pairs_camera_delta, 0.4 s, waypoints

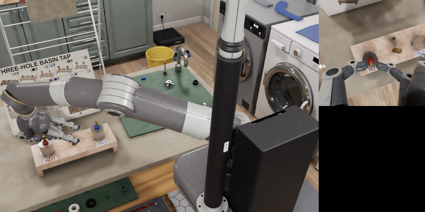R -443 129 1355, 5 59 81, 99 -11 2, 21, tips 0 -23 158, 30 125 157, 0 21 160, -30 125 156. Base. Camera 1054, -2 -79 -61

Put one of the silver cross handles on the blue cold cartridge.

position x=+33 y=-62 z=+17 rotation rx=-2.4 ry=-4.1 rz=-4.8 grip=+7 thumb thumb_x=+0 thumb_y=-4 thumb_z=+0 index index_x=+0 index_y=+0 index_z=+0 middle middle_x=+0 middle_y=+4 middle_z=+0 ring ring_x=+0 ring_y=-1 ring_z=+1 | base forward=+0 left=+0 turn_left=+0.0
